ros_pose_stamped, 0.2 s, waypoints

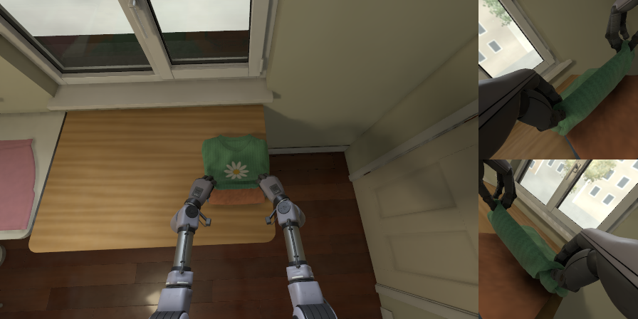R 444 -104 142, 39 20 -90, 81 39 44, 0, tips 17 44 122, 22 60 126, 5 60 126, -12 58 120, -29 53 109. L 445 108 142, 39 -20 -90, -84 33 -44, 1, tips 16 -44 123, 22 -60 126, 5 -60 127, -12 -57 120, -29 -51 109. Base. Camera 216 -2 1045, 36 -1 -93, -4 -100 0
right_pose: {position: {x: 0.4440, y: -0.1037, z: 0.1416}, orientation: {x: 0.517, y: 0.826, z: 0.194, w: 0.113}}
right_gripper: {position: 0.0005}
right_thumb: {thumb_x: 0.0165, thumb_y: 0.0445, thumb_z: 0.1216}
right_index: {index_x: 0.0216, index_y: 0.0600, index_z: 0.1264}
right_middle: {middle_x: 0.0050, middle_y: 0.0599, middle_z: 0.1257}
right_ring: {ring_x: -0.0118, ring_y: 0.0581, ring_z: 0.1203}
right_little: {little_x: -0.0293, little_y: 0.0529, little_z: 0.1093}
left_pose: {position: {x: 0.4450, y: 0.1077, z: 0.1420}, orientation: {x: -0.542, y: 0.810, z: -0.197, w: 0.106}}
left_gripper: {position: 0.0012}
left_thumb: {thumb_x: 0.0159, thumb_y: -0.0438, thumb_z: 0.1227}
left_index: {index_x: 0.0216, index_y: -0.0599, index_z: 0.1265}
left_middle: {middle_x: 0.0050, middle_y: -0.0601, middle_z: 0.1266}
left_ring: {ring_x: -0.0116, ring_y: -0.0567, ring_z: 0.1203}
left_little: {little_x: -0.0290, little_y: -0.0513, little_z: 0.1089}
base: {forward: 0.0000, left: 0.0000, turn_left: 0.000}

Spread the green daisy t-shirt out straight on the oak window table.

right_pose: {position: {x: 0.4599, y: -0.1041, z: 0.1636}, orientation: {x: 0.515, y: 0.828, z: 0.196, w: 0.106}}
right_gripper: {position: 0.0000}
right_thumb: {thumb_x: 0.0194, thumb_y: 0.0694, thumb_z: 0.1083}
right_index: {index_x: 0.0195, index_y: 0.0378, index_z: 0.1171}
right_middle: {middle_x: 0.0050, middle_y: 0.0495, middle_z: 0.1213}
right_ring: {ring_x: -0.0119, ring_y: 0.0569, ring_z: 0.1198}
right_little: {little_x: -0.0295, little_y: 0.0528, little_z: 0.1093}
left_pose: {position: {x: 0.4619, y: 0.1077, z: 0.1650}, orientation: {x: -0.540, y: 0.811, z: -0.202, w: 0.097}}
left_gripper: {position: 0.0000}
left_thumb: {thumb_x: 0.0199, thumb_y: -0.0720, thumb_z: 0.1076}
left_index: {index_x: 0.0195, index_y: -0.0377, index_z: 0.1171}
left_middle: {middle_x: 0.0050, middle_y: -0.0466, middle_z: 0.1201}
left_ring: {ring_x: -0.0118, ring_y: -0.0553, ring_z: 0.1198}
left_little: {little_x: -0.0291, little_y: -0.0512, little_z: 0.1089}
base: {forward: -0.0001, left: 0.0001, turn_left: 0.000}
